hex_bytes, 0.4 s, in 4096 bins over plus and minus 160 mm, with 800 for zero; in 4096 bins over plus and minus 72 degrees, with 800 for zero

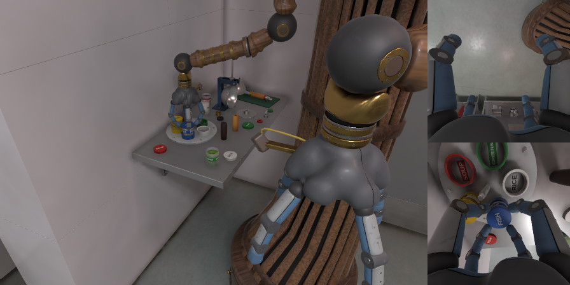R -129 650 1224, 0 100 0, 19 0 -98, 59, tips 0 -39 179, 40 0 178, 0 40 178, -39 -1 178. L 164 372 322, 0 100 0, -33 0 95, 195, tips 0 110 179, 110 0 179, 0 -110 179, -110 0 179. Base. Camera 733, 0 53 85, 100 1 0

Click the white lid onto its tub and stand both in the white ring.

87B8A45B6805800844ADE8007DB80180C8007FF8007ED80D7F080D800800800800800800800000800800800800800800800800800800800800800800800
